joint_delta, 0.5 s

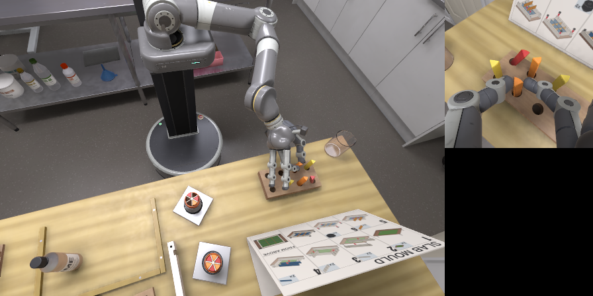R joints -92 99 -86 117 124 81 -4, 637 371 90, 64 45 -62, 58 -81 1, 14, tips 0 -20 176, 30 125 157, 0 17 178, -30 125 157. Torso joints 881. Camera 856 -19 770, -44 18 -88, 25 97 7

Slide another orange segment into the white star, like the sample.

R497475480508465499511486t500507497i500492507m500488495r500493506
